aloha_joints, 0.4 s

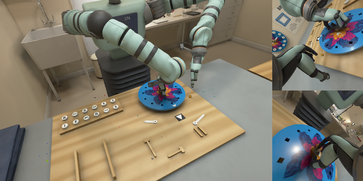R joints 113 12 -125 57 -36 89 26, 462 40 41, 0 0 -100, -95 31 0, 17, tips 14 19 91, 14 60 92, 5 37 62. L joints 102 77 -110 120 69 -31 51, 490 191 69, 0 0 -100, -77 64 0, 48, tips 13 2 103, 12 -80 105, 5 -37 62. Torso joints 200. Base. Camera 915 -239 480, -74 25 -62, 40 91 -10
[1.777, 1.344, -1.915, 2.093, 1.200, -0.541, 0.896, 0.60, 0.013, 0.002, 0.103, 0.012, -0.080, 0.105, 0.005, -0.037, 0.062, 1.976, 0.206, -2.187, 0.991, -0.633, 1.554, 0.446, 0.21, 0.014, 0.019, 0.091, 0.014, 0.060, 0.092, 0.005, 0.037, 0.062, 0.200, 0.000, 0.000, 0.000]

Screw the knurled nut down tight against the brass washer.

[1.777, 1.344, -1.915, 2.093, 1.200, -0.541, 0.896, 0.59, 0.013, 0.002, 0.104, 0.013, -0.080, 0.105, 0.005, -0.036, 0.062, 1.947, 0.266, -2.107, 1.047, -0.672, 1.477, 0.591, 0.11, 0.015, 0.024, 0.091, 0.014, 0.054, 0.092, 0.005, 0.037, 0.061, 0.200, 0.000, 0.000, 0.000]
